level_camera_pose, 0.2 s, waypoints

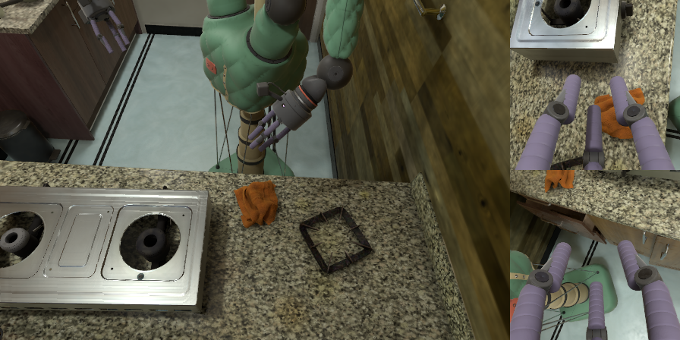R -388 543 804, 46 68 -57, -72 -10 -69, 49. L 21 584 478, -68 69 -27, -44 -9 89, 31. Camera 1817, 2 83 56, 100 -3 0
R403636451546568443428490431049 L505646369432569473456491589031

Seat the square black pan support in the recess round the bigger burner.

R416641443544571445441477423021 L515655362440576476456493589022
